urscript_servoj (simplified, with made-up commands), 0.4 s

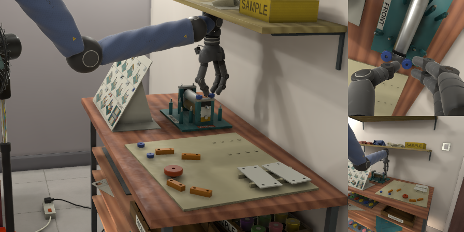R joints 32 13 25 70 -14 -101 5, 864 -608 912, 5 -2 -100, 94 -33 5, 24, tips 0 -24 176, 15 23 178, -15 23 177. Torso joints 931. Base. Camera -1007 -1558 1464, 82 49 -30, 52 -85 4
servoj([0.5578, 0.2287, 0.4350, 1.2162, -0.2471, -1.7590, 0.0935])
rq_move(214)
set_thumb([0.000, -0.024, 0.176])
set_index([0.015, 0.023, 0.178])
set_middle([-0.015, 0.023, 0.177])
set_torso([0.931])
set_base([0.000, 0.000, 0.0000])

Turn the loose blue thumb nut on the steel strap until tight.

servoj([0.6063, 0.2154, 0.5648, 1.1504, -0.5980, -1.7772, -0.4134])
set_thumb([0.000, -0.023, 0.176])
set_index([0.015, 0.022, 0.178])
set_base([0.000, 0.000, 0.0004])
